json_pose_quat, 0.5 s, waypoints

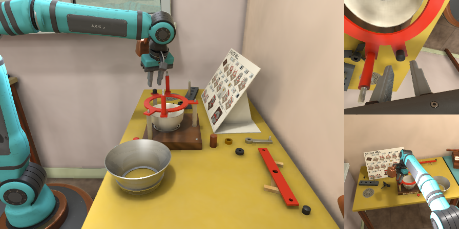R 494 -350 179, 18 34 -93, -88 47 0, 29. Base. Camera -187 -900 455, 74 51 -43, 56 -83 -2
{"arm": {"position": [0.494, -0.350, 0.179], "rotation": [0.164, -0.503, 0.843, 0.101], "gripper": 0.029}, "base": [0.000, 0.000, 0.000]}

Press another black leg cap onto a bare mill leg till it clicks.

{"arm": {"position": [0.573, -0.354, 0.298], "rotation": [0.132, -0.463, 0.872, 0.089]}}
